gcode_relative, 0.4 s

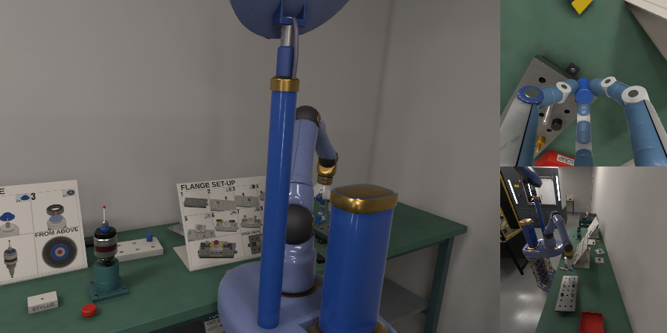R 373 -392 107, 4 3 -100, 99 14 5, 15, tips 0 -16 146, 14 8 146, -13 7 146. Base. Camera -664 606 641, 82 -52 -23, -53 -85 5

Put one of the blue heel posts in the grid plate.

G91 G1 X-3.3 Y-52.1 Z-15.3 A0.0 B0.3 C0.6 S0.7
